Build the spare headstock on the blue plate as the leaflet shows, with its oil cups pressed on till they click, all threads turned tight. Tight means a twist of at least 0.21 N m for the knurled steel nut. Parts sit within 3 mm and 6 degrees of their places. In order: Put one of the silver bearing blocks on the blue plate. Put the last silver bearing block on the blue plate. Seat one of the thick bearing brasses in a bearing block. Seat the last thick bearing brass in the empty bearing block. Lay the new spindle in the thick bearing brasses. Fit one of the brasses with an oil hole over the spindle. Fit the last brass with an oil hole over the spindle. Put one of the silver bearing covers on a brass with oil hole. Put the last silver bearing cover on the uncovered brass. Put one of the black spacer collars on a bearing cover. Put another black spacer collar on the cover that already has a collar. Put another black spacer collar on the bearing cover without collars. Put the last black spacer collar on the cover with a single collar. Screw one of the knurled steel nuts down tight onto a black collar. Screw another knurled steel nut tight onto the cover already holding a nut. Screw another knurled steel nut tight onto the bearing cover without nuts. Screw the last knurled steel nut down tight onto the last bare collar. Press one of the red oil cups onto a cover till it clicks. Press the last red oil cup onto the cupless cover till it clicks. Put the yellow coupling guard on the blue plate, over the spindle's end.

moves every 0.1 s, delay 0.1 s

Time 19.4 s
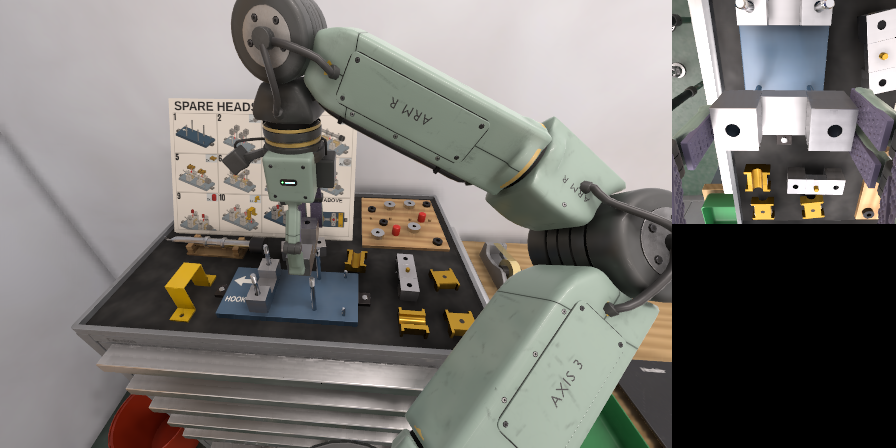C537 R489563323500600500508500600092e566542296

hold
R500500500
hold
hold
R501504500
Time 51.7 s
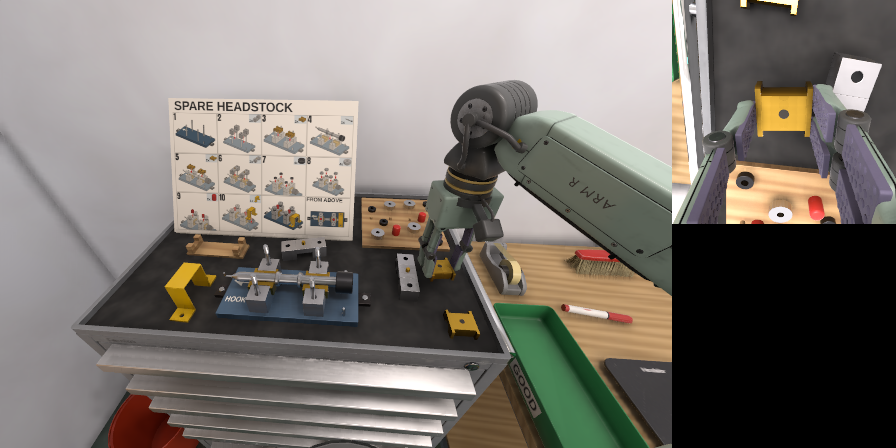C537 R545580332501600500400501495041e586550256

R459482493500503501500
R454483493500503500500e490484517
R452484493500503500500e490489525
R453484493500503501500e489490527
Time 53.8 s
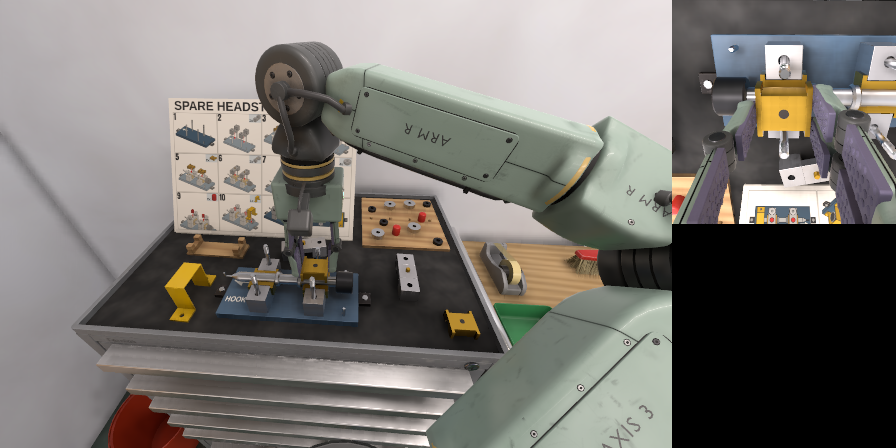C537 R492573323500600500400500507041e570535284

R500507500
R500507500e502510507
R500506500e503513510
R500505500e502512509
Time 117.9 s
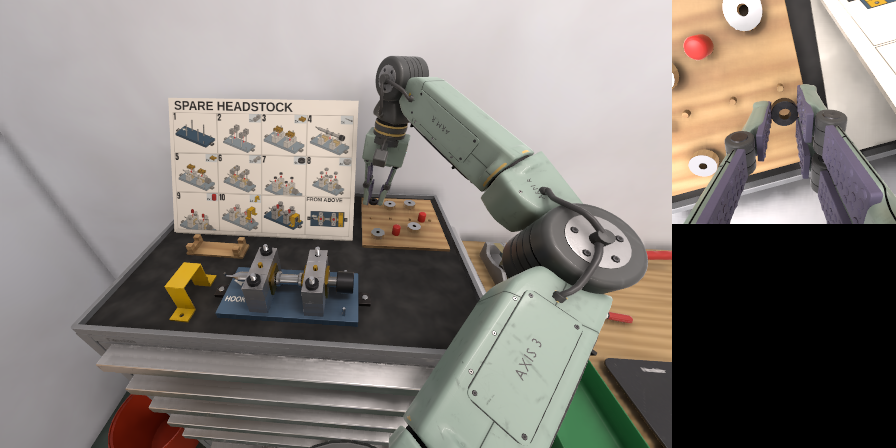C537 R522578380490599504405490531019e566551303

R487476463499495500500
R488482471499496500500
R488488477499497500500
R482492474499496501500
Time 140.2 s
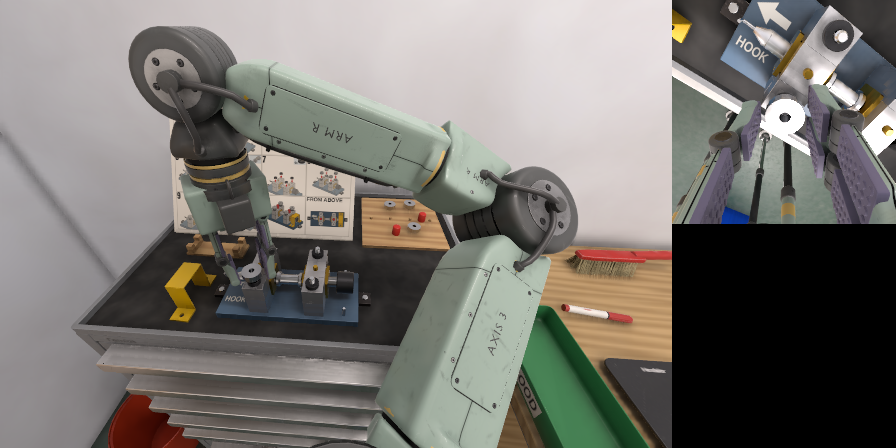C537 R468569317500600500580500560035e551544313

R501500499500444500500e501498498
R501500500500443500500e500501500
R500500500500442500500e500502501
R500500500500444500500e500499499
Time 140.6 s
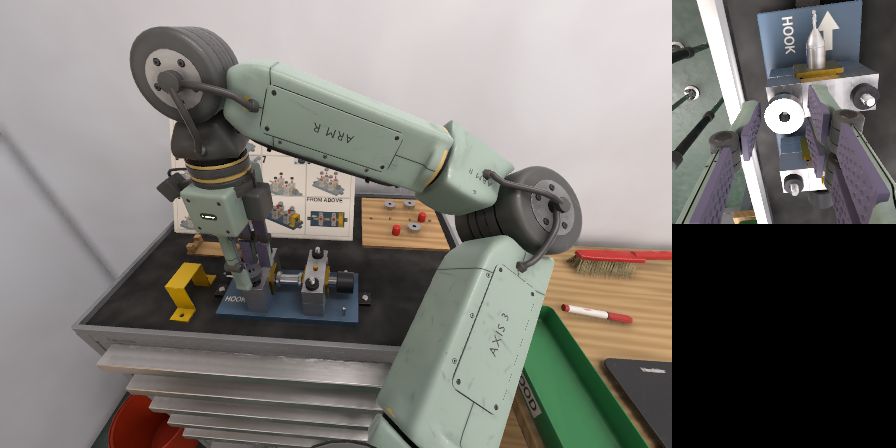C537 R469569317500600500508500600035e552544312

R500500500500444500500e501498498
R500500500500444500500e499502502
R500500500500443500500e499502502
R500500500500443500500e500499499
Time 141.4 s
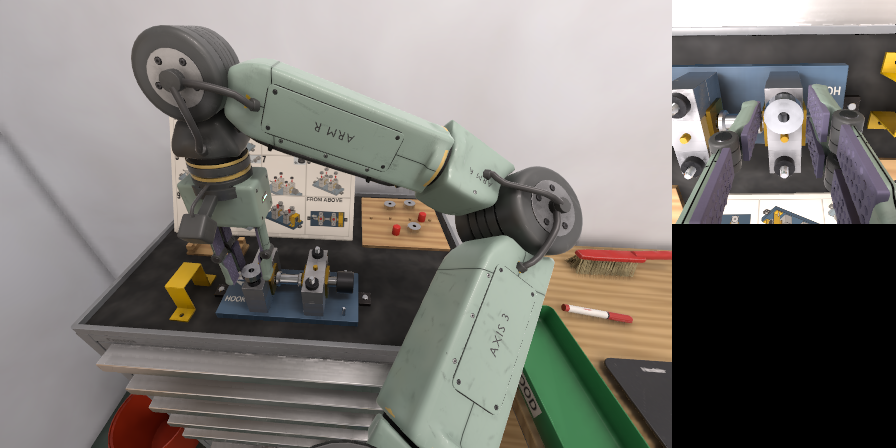C537 R469569317500600500400500498035e551544313

R500500500500444500500e501499499
R500500500500444500500e500502501
R500500500500443500500e496510508
R500500500500448500500
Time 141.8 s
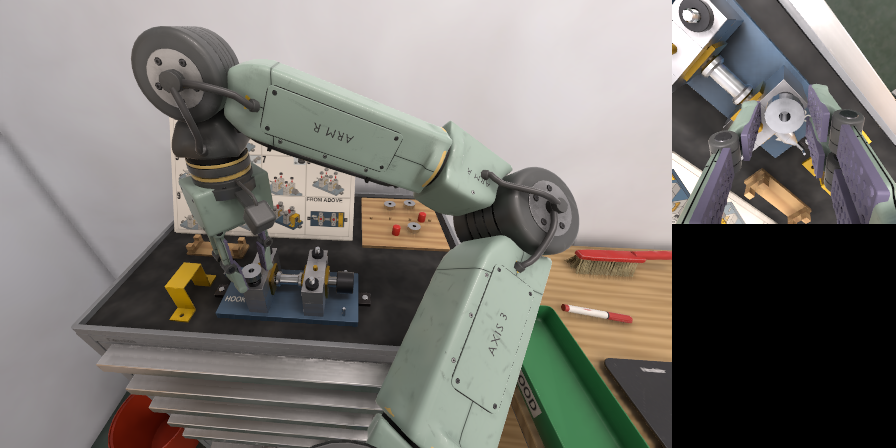C537 R469569317500600500435500424035e551545313

R500500500500467500500
hold
hold
R500500500500500500483
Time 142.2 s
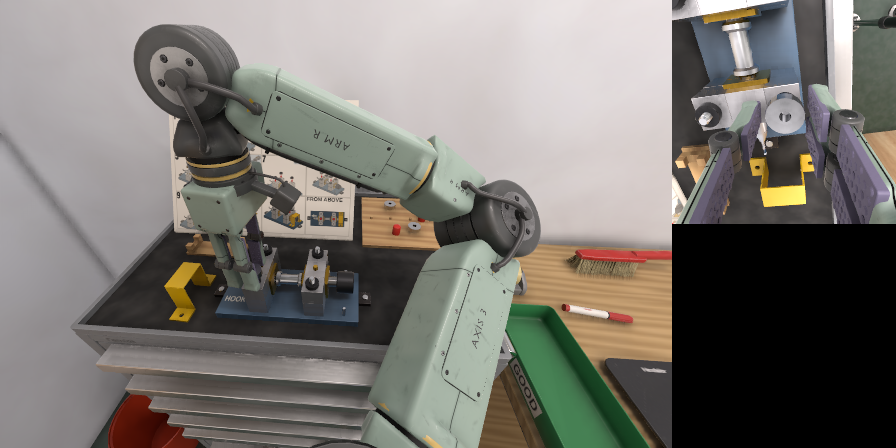C537 R469569317500600500479500402035e548551318

hold
hold
hold
hold
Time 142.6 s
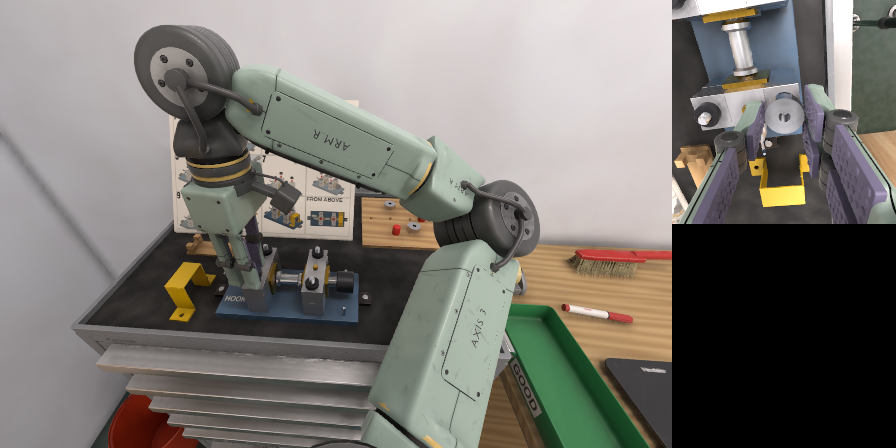C537 R469569317500600500479500402029e548551318

hold
R500500500500504500500e502494496
R500500500500523500500e508482486
R500500500500544500500
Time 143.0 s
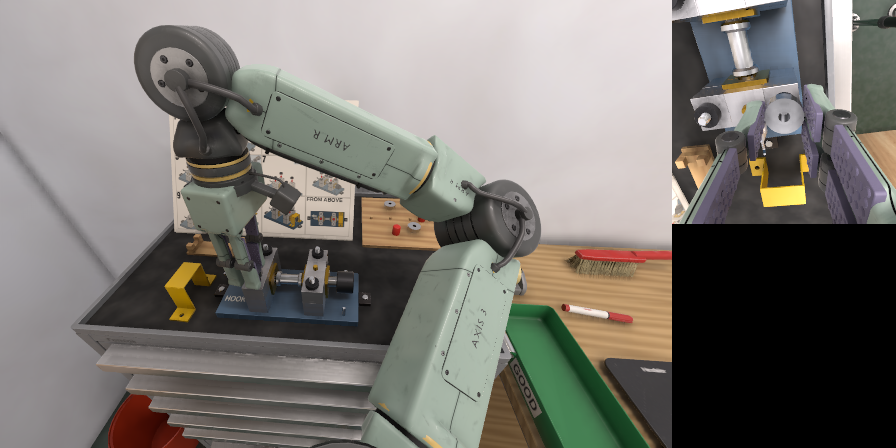C537 R469569317500600500477500403028e549550317

R500500500500555499500
R500500500500556499500e510464468
R500500500500556500500e506476477
R500500500501556500500e502492492
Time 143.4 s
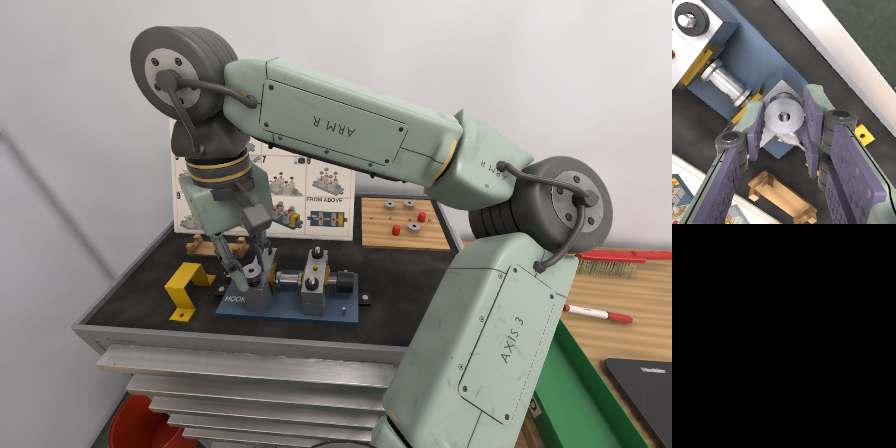C537 R469569317500600500418500443028e553537306

R500500500500557500500e501497497
R500500500500556500500e501498498
R500500500500556500500e500500500
R500500500500557500500e499502502
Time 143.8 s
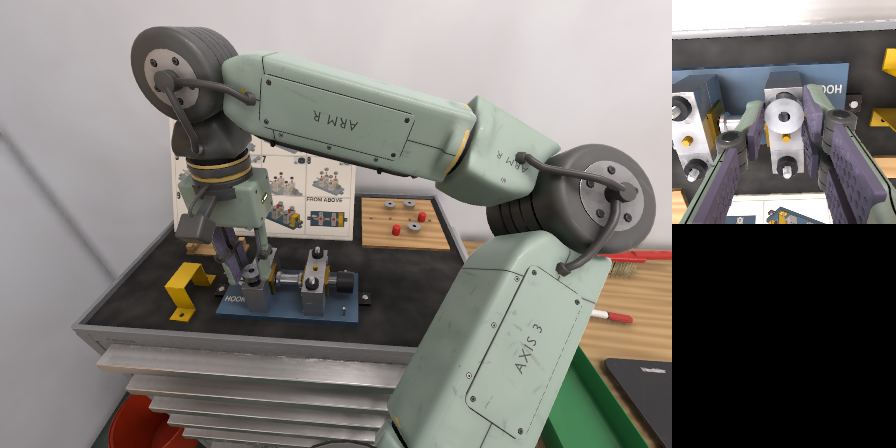C537 R469570317500600500402500522028e554535304

R500500500500557500500e499503503
R499500500500557500500e499502503
R499500500500557500500e500497498
R499500500500557500500e500496497
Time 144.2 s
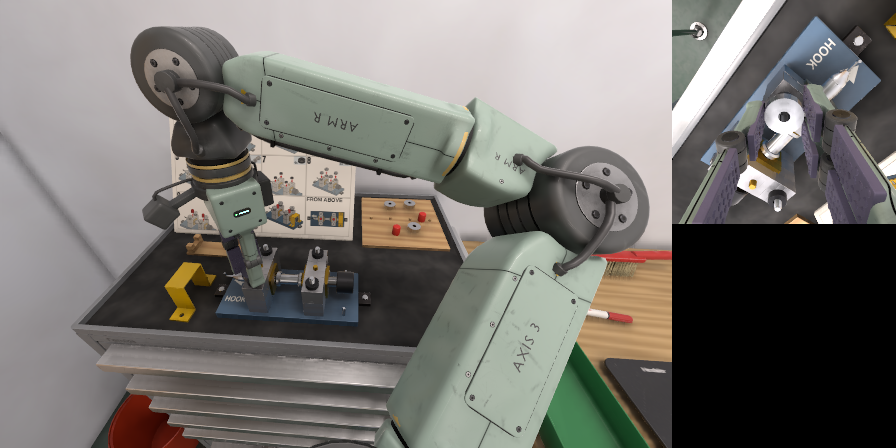C537 R469570317500600500451500587028e554535304

R499500500500556500500e500499499
R499500500500557500500e499501502
R499500500500556500500e499502502
R499500500500556500500e500499499
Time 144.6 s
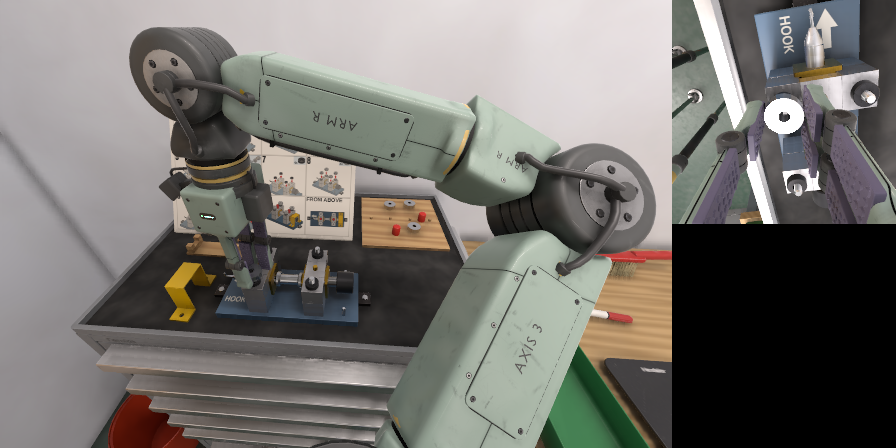C537 R469570317500600500533500594028e554535304

R499500501500557500500e500497498
R499500501500556500500e500499500
R499500501500556500500e500501501
R500500501500557500500e500502502
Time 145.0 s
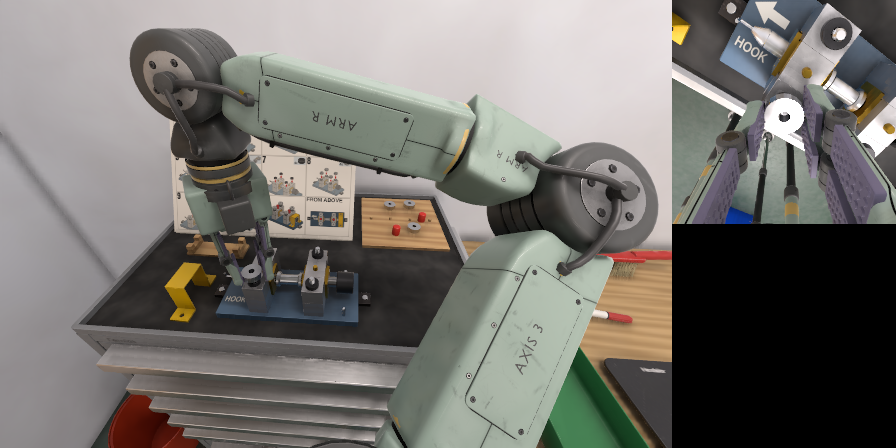C537 R469570317500600500587500549028e554534303

R500500501500556500500e500502502
R500500501501557500500e500499499
R500500501500557500500e500499498
R500500501500556500500e500495495
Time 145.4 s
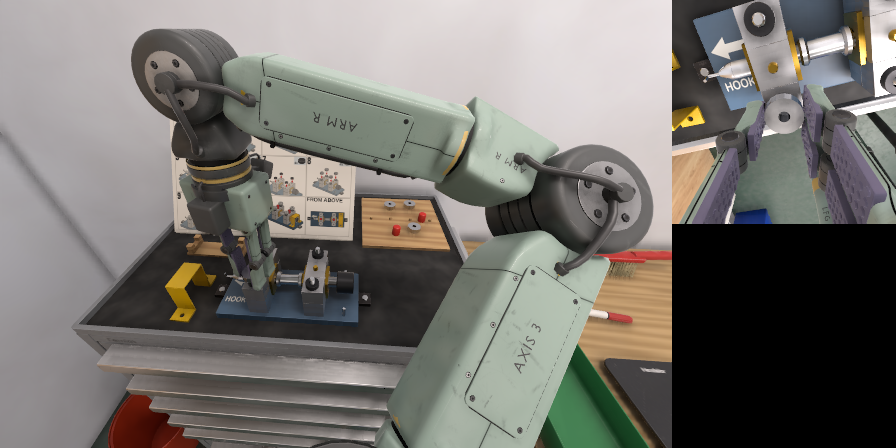C537 R469570317500600500591500458028e554535304

R500500501500555500500e501492493
R500500501500553500500e501484485
R500500501500534500500
hold
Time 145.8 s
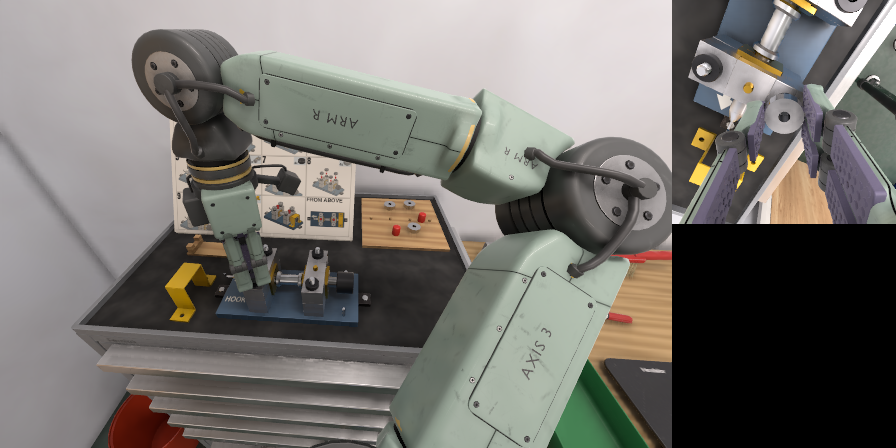C537 R468570317500600500533500406028e555531300

R500500501500502499500
hold
hold
R500500501500500500510
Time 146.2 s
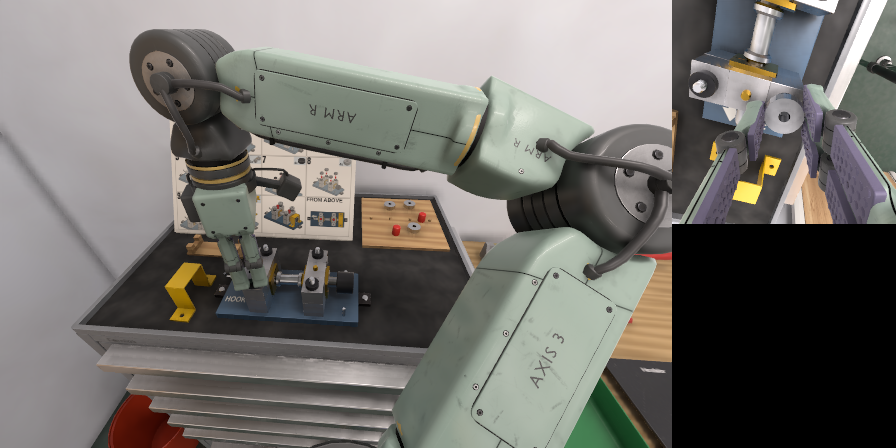C537 R469570317500600500521500402028e554529298

R500500501500500500507
hold
hold
R500500499500496500500
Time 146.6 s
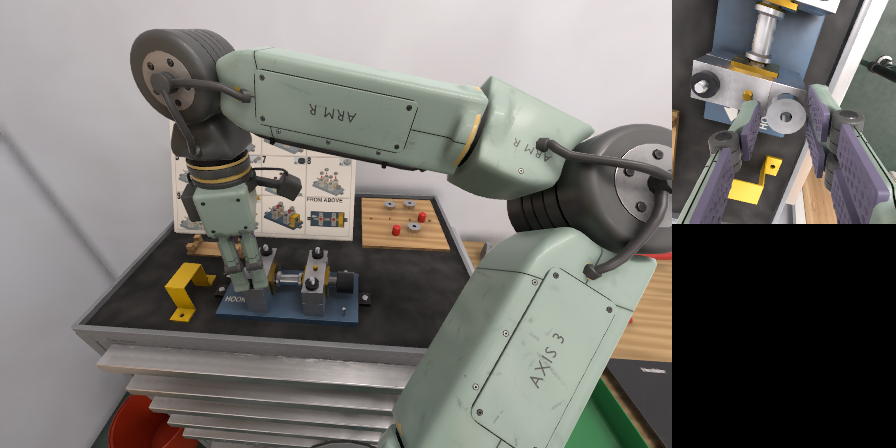C537 R468570317500600500521500402035e554529298

R500500499500476500500
R500500500500455500500e497529528
R500500501500446500500
R500500500500444500500
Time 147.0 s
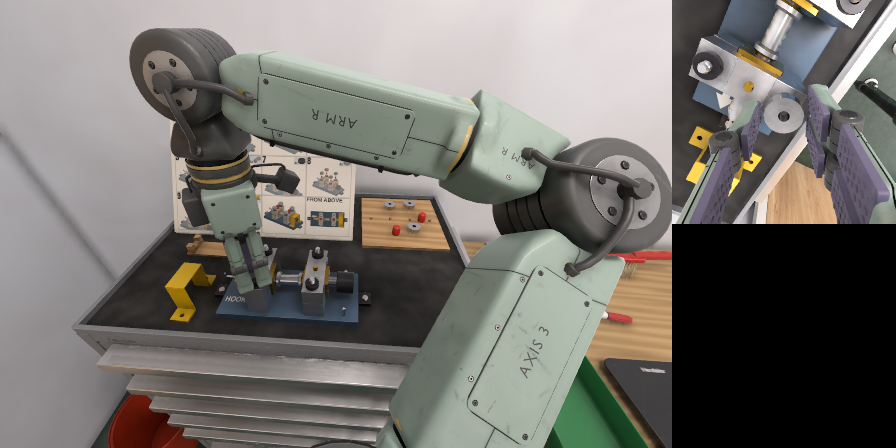C537 R469570317500600500552500415035e554535304

R500500499500445500500e493522520
R500501500500443500500e496509508
R500501500500443499500e499499500
R500500499500444500500e499500501
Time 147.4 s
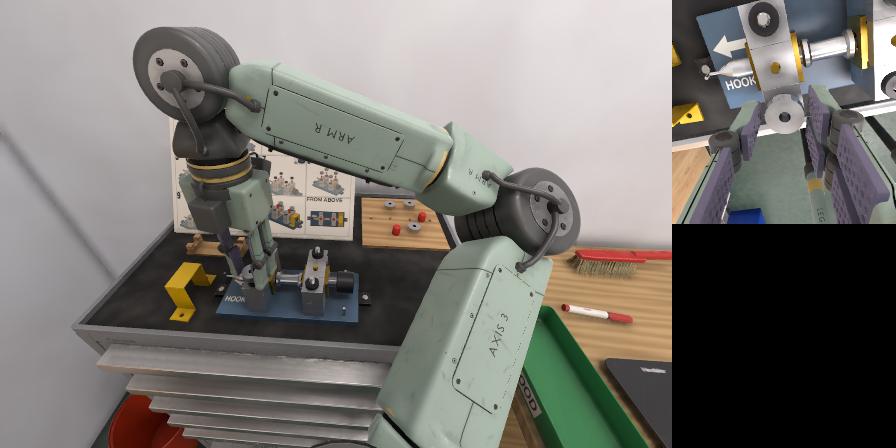C537 R469570317500600500598500482035e552544312

R500499499500444500500e500500501
R500500500500445500500e500498499
R500500500500443500500e501497497
R500500500500444500500e499502501
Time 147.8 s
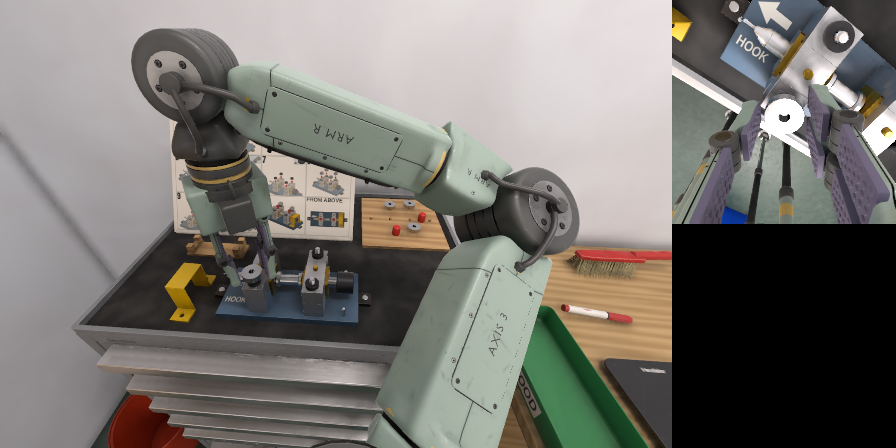C537 R468570317500600500579500561035e551544312

R500500500500444500500e499503502
R500500500500443500500e500500500
R500500500500443500500e501497498
R500500500500444500500e500500500
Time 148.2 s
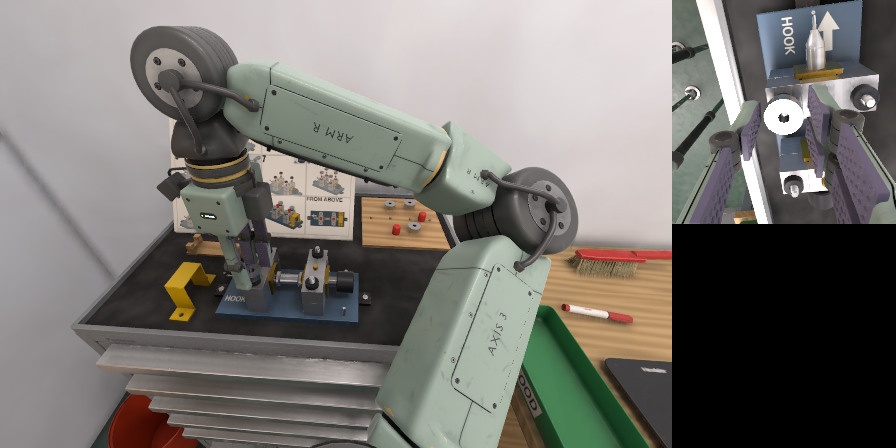C537 R469569317500600500509500600035e551544312

R500500500500444500500e500503502
R500500500500443500500e500500500
R500500500500444500500e501498498
R501500500500445500500e501498498
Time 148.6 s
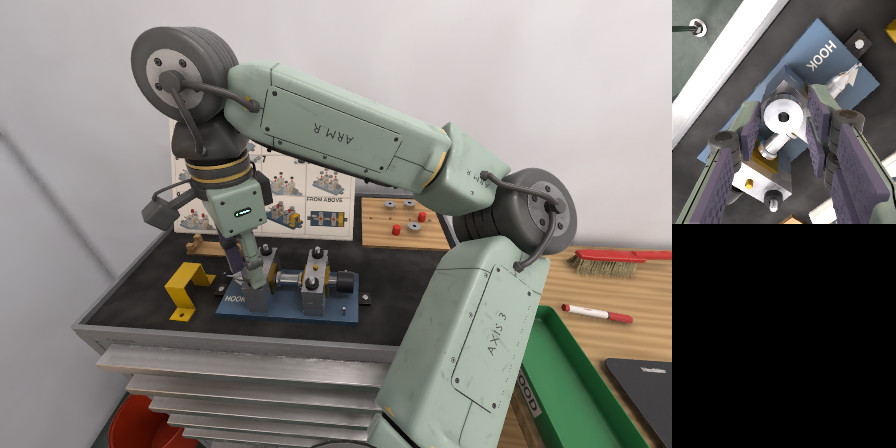C537 R469570317500600500431500573035e551544313

R501500500500445500500e500501501
R500500500500444500500e500501501
R500500501500443500500e500499499
R500500501500443500500e501497497
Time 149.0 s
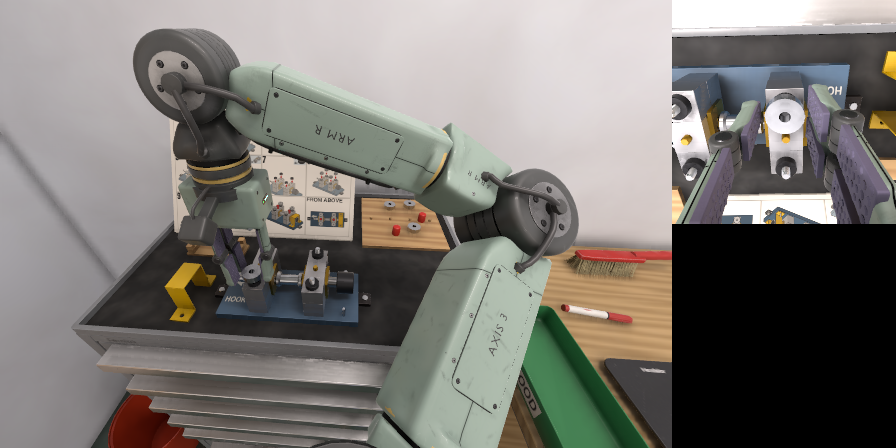C537 R469570317500600500400500499035e552545313

R500500500500444500500e499501501
R500500500500443500500e496506506
R500500500500444500500e493513512
R499500500500448500500e494511510
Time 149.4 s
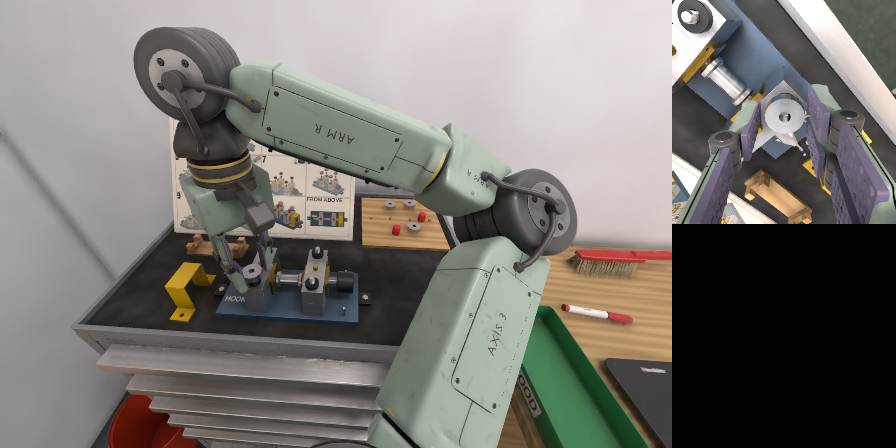C537 R469570317500600500434500425035e551545313

R500501500500467500500
R500500500500488500500
hold
R500500500501500500483
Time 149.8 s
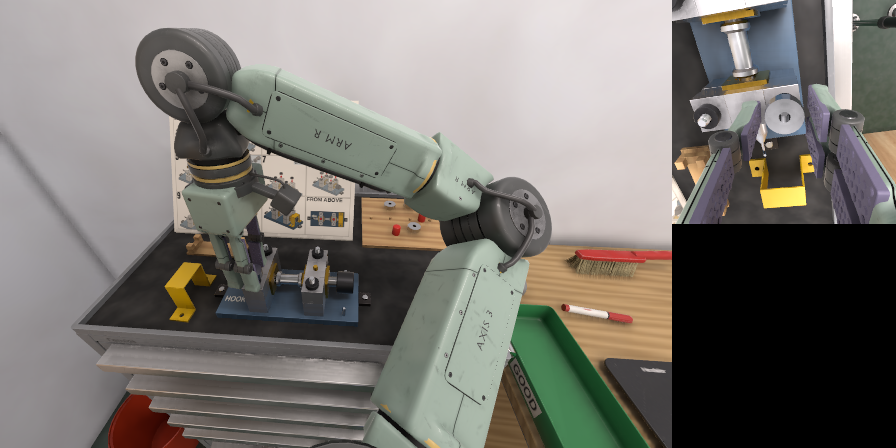C537 R469570317500600500479499402035e549549317

hold
hold
hold
hold
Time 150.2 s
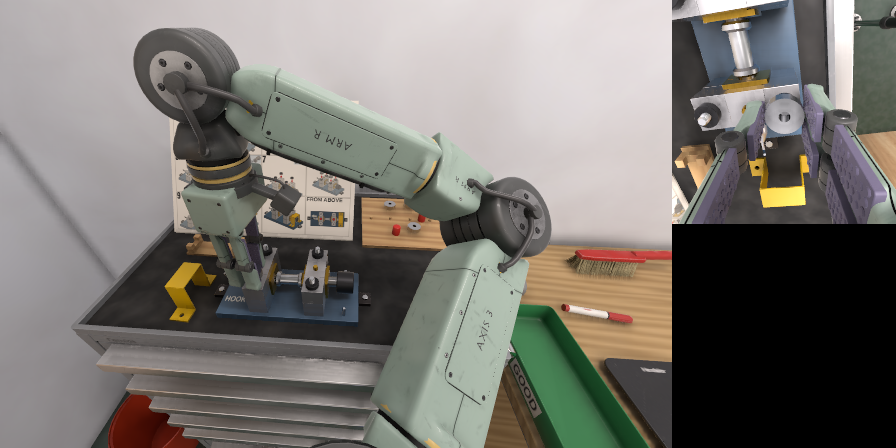C537 R469570317500600500479500402028e549549317

hold
R500500500500504500500
R500500500499523500500e507484487
R500500500499544500500
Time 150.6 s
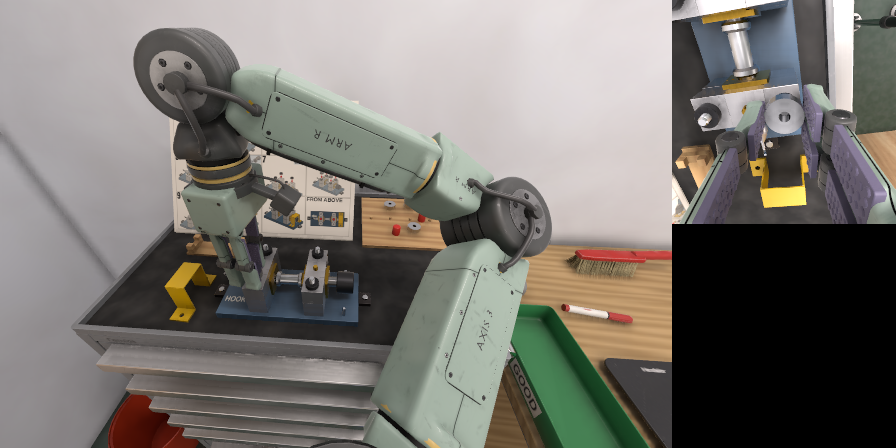C537 R469570317500600500477500403028e550549316

R500500500500555500500e511465469
R500500500500556500500
R500500500500556500500e504482483
R500500500500556500500e500496497
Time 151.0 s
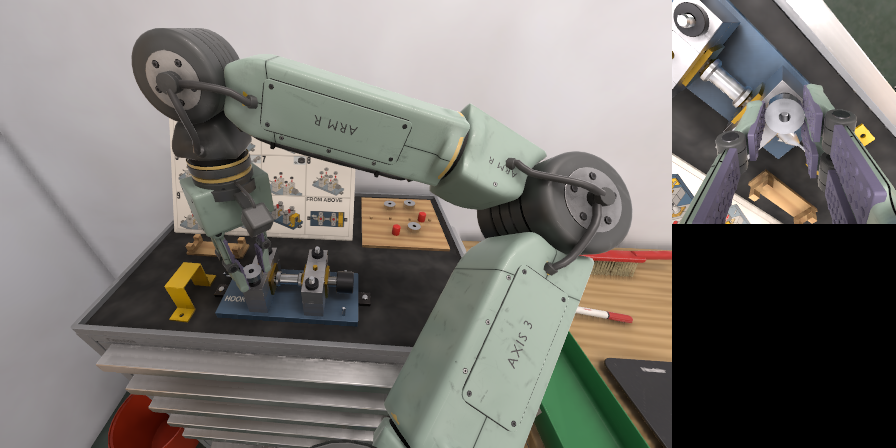C537 R469570317500600500418500443028e554536304

R500500500500557500500e499502502
R500500500500556500500e499503503
R500500500500556500500e499499500
R500500500500556500500e500496497
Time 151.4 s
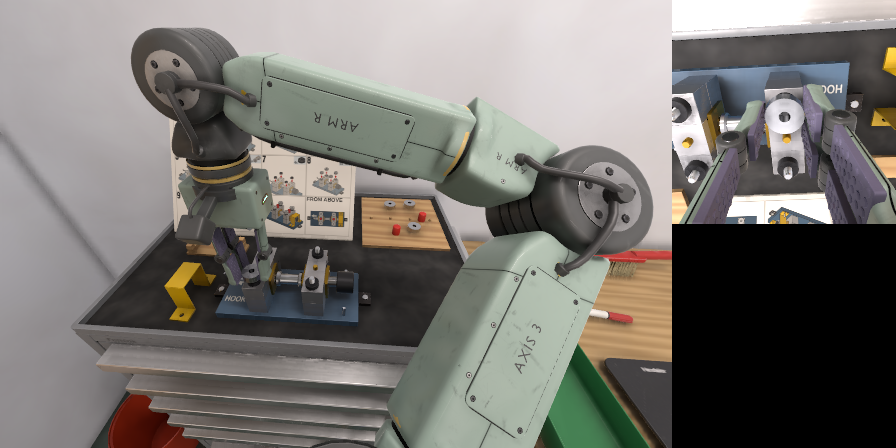C537 R469570317500600500403500523028e554535304

R499500500500556500500e499498499
R499500500500557500500e499501502
R499500500500557500500e499502503
R499500500500557500500e499502502
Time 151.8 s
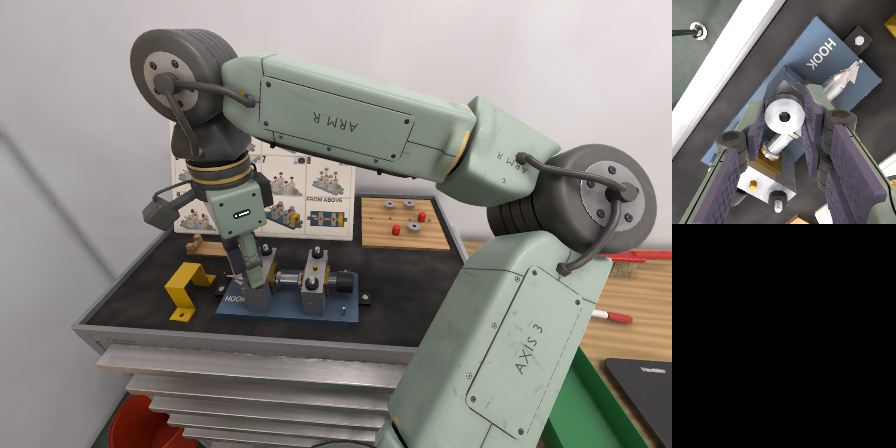C537 R469570317500600500451500587028e554535304

R499500500500556500500e500499499
R499500500500555500500e500498499
R499500501500556500500e500500500
R500500501500557500500e500502502
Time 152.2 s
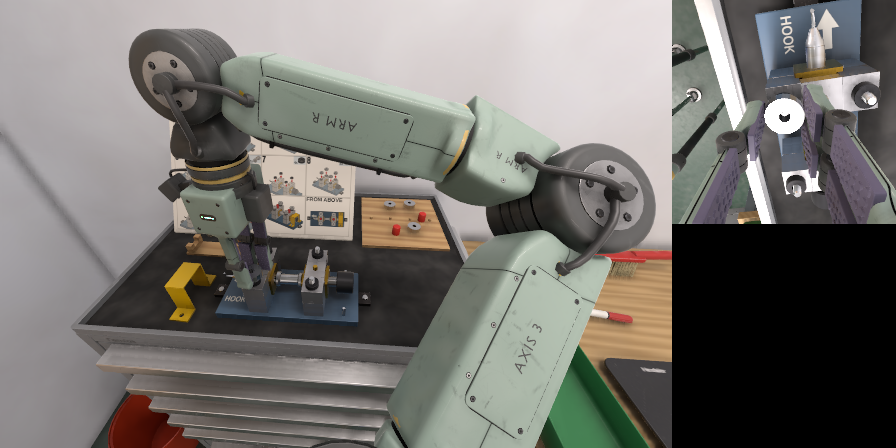C537 R469570316500600500531500595028e554535304

R500500501500556500500e500503503
R500500501500557500500e500503503
R500500501500557500500e500497497
R500500501500558500500e501497496
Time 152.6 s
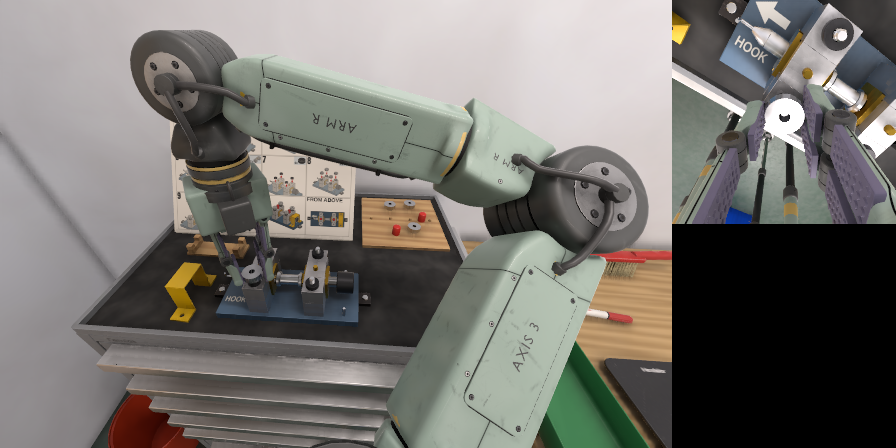C537 R469570317500600500591500540028e554535304

R500500501501556500500e500500500
R500500501501556500500e500502502
R500500501500556500500e500502502
R500500501500557500500e500498498
